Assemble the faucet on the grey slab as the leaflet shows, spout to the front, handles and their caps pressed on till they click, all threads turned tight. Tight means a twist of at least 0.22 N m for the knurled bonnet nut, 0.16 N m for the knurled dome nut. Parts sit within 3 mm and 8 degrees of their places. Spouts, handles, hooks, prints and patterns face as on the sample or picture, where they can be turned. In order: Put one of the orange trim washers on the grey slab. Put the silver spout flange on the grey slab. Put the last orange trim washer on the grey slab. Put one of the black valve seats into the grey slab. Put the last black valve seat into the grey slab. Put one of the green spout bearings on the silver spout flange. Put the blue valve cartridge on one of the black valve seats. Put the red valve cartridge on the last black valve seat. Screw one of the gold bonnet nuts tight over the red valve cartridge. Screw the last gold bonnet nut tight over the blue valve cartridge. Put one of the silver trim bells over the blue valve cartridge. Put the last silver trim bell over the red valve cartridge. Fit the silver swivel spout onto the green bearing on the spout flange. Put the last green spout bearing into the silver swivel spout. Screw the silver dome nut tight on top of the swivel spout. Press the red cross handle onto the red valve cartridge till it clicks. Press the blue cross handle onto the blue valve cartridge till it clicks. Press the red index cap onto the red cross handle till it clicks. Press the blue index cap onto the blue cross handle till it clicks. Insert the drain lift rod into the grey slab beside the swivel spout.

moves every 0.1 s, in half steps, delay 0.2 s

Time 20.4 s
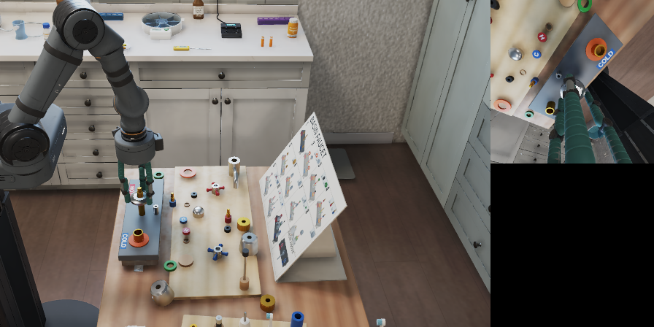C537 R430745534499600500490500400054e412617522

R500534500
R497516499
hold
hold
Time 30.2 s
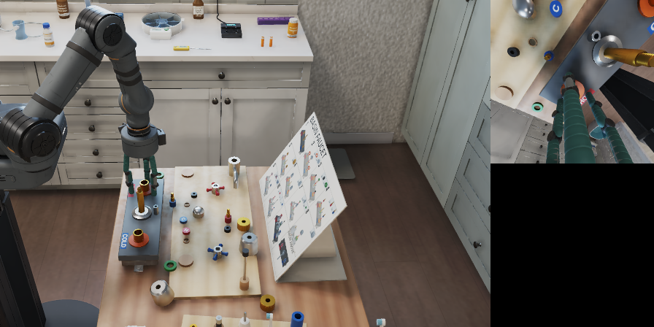C537 R428756560500600500491500400061e414627544

R568470511
R590490514
R603502516
R605506517
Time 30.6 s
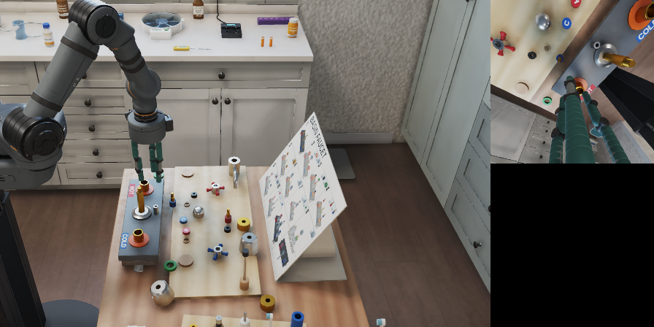C537 R436746561500600500491500400040e415622539

R593522515
R577540510
R550558507
R527564503
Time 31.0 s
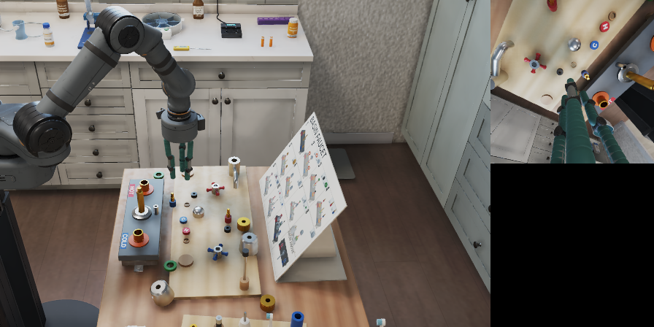C537 R457747564499600500491500400033e428628542

R510546501
R503520501
R498506501
hold
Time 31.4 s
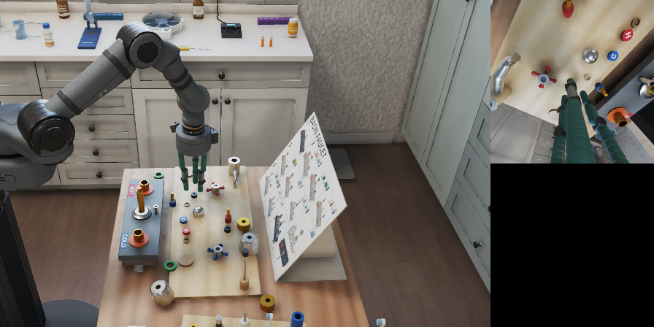C537 R464759565499600500491499400033e436638545

hold
hold
hold
R500514500
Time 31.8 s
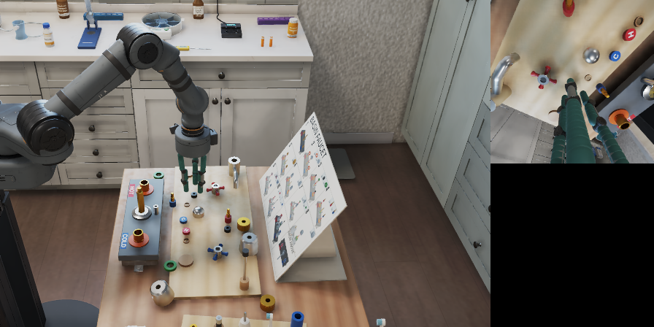C537 R464760566500600500491500400033e436639545

R500528500
R500532500
R500526500
R500516500e499512498
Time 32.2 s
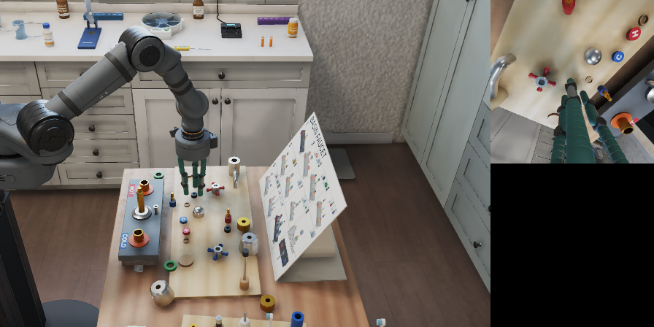C537 R464763566500600500491500400033e437641546

R500506500502500499478e497508495
Re497502495
R500498500500502500500
hold
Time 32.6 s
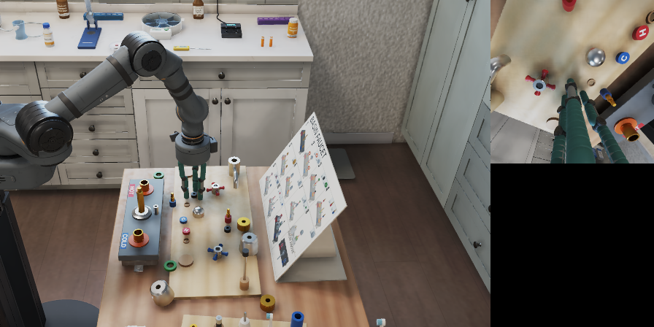C537 R464766565500600500491500400030e438644546

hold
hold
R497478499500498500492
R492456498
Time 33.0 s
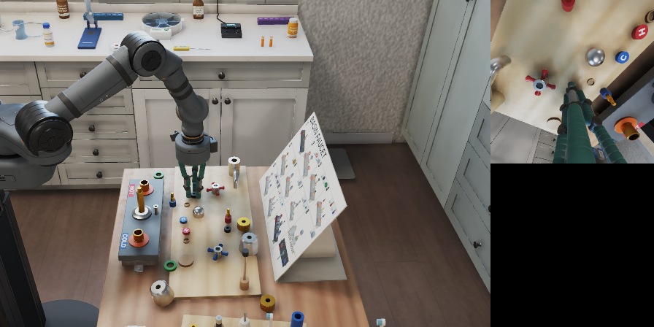C537 R464766566500600500490500401018e438644546

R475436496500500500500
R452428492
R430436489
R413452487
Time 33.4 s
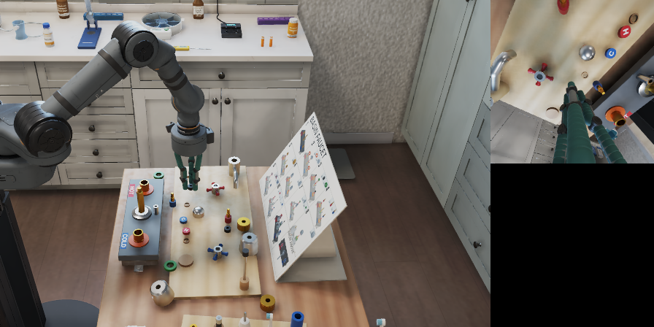C537 R461756565500600500490501400019e434637544

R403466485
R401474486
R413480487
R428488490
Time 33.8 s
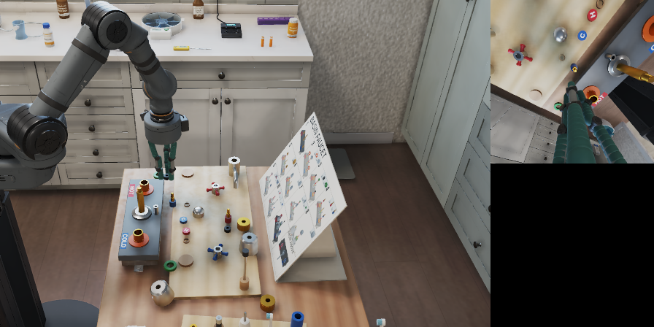C537 R442746562501600500490500400019e420624540

R452508492
R475522496499500503504
R490518499
hold
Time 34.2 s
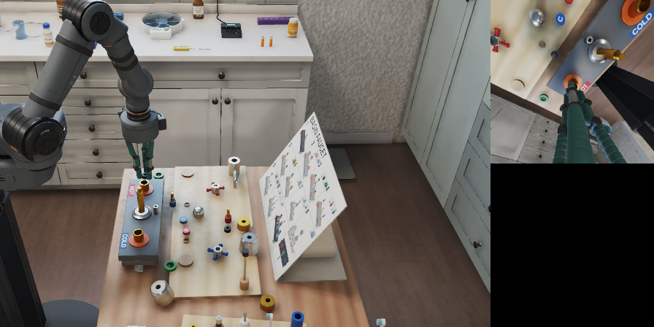C537 R429745560500600500490500400018e411619539

hold
R500500500
hold
hold
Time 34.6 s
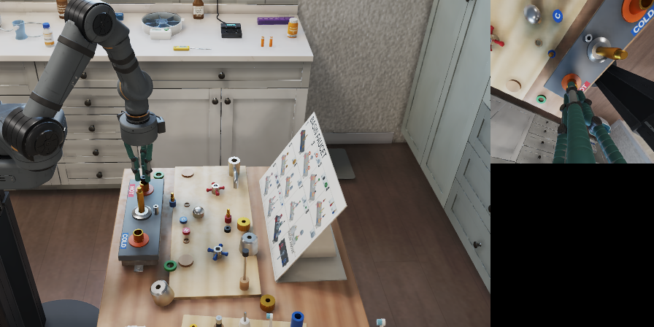C537 R428747560500600500490500400018e411620540

hold
hold
R500506500
R500514500
R500516500
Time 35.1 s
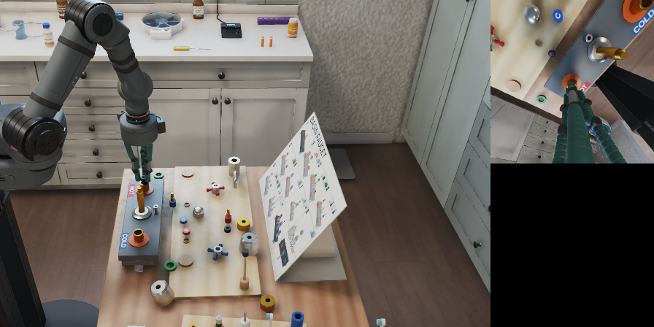C537 R428747560500600500490500400018e411621540

R500512500
R500506500
hold
hold
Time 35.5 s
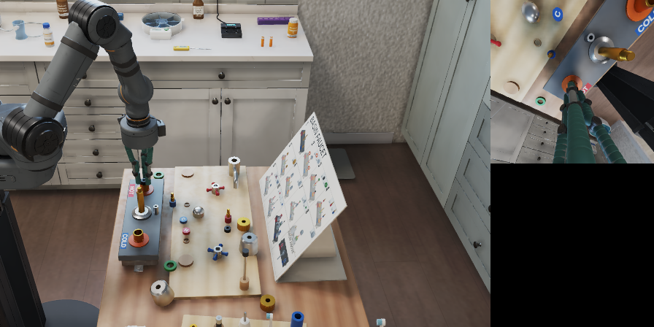C537 R428750560500600500490500400018e413622541

R500500500500500500510
R500500500500500500508
hold
hold
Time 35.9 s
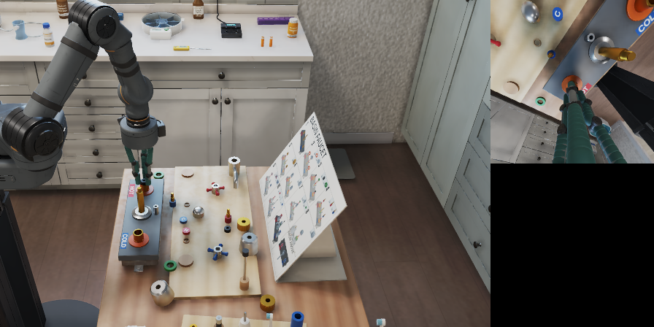C537 R428750560500600500490500400022e413623541

hold
hold
R501488502
R505476502
R516480507
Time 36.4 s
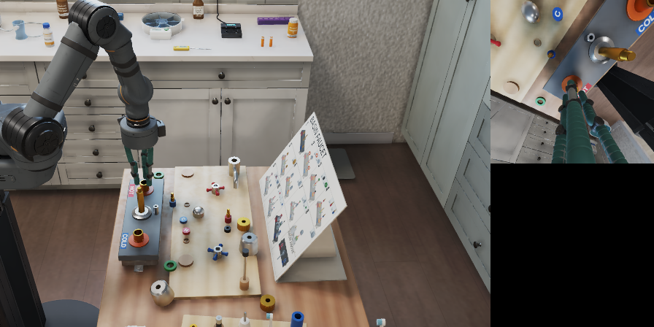C537 R428750560500600500490500400026e413623541

R525494511
R524508510
R515518506
R505522502e506520506
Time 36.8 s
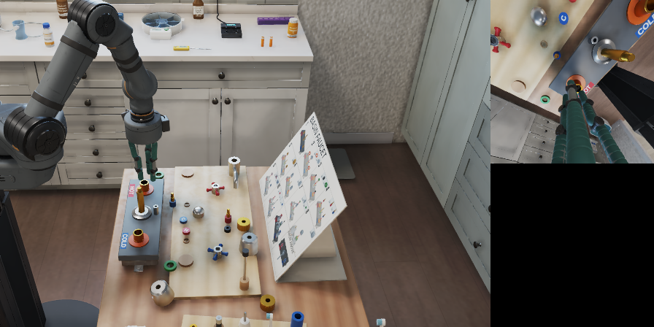C537 R432747562500600500490500400026e413621540

R501524502
R500522500
R500522500
R500514500
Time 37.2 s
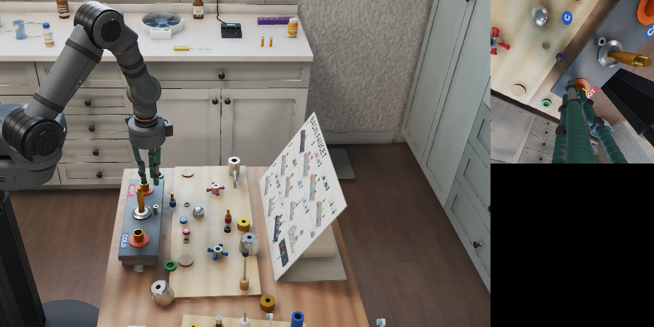C537 R433752562500600500490500400026e415625542

hold
hold
R502486499
R505464497
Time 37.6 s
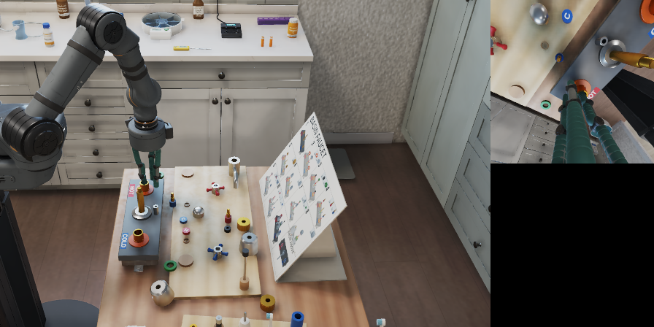C537 R433753562499600500490500400026e416626543

R519456489501506497500
R536464478500512500500
R560484464500520500500
R580502455500524500500
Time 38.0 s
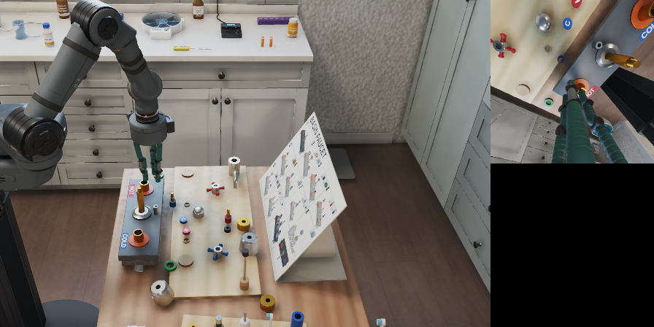C537 R435746560500600500488500401026e414622540

R590510448500528500500
R592510447500530500500
R592510447499528498500
R592512447499528498500
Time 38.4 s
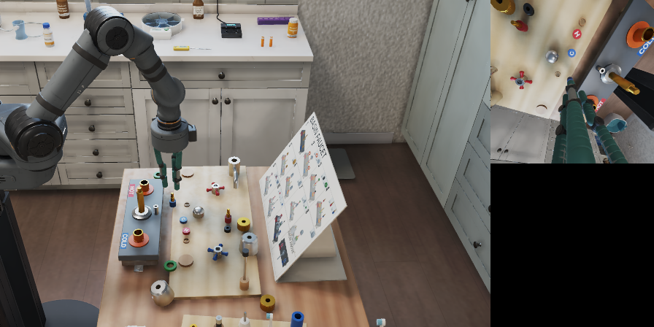C537 R452746551499600501469500405026e423624533

R592512447499528498500
R592512447499528498500
R590510448499528498500
R586510450498528497500
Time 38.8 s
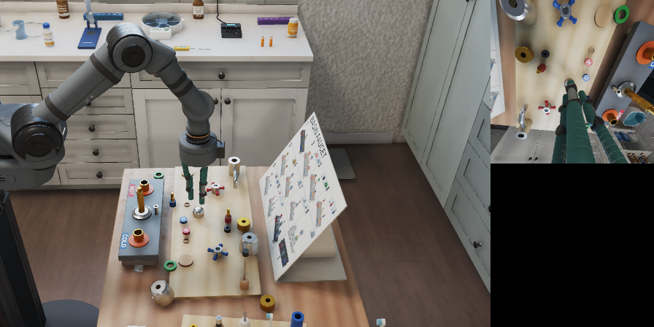C537 R472749539499600501450500413026e434631526

R570512461498522497500
R549512473499514498500
R524510486499508498500
R510508497
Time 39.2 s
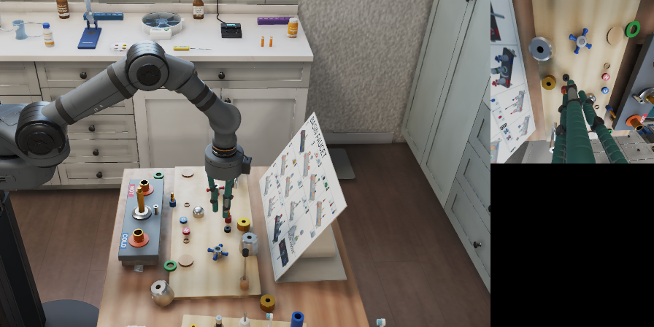C537 R489751530499600500435500424026e444638520

hold
hold
hold
hold
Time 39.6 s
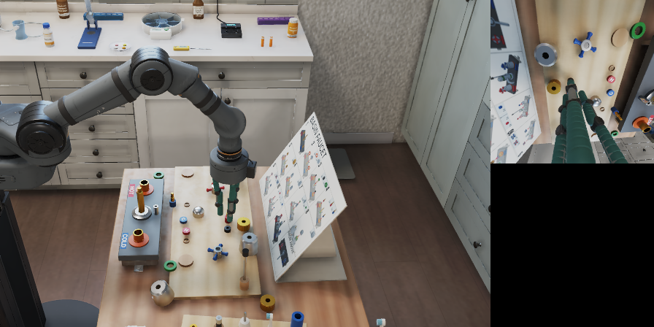C537 R491752529500600500434500425026e447641520

hold
R500518500
R500536500
R503550501
R501554502
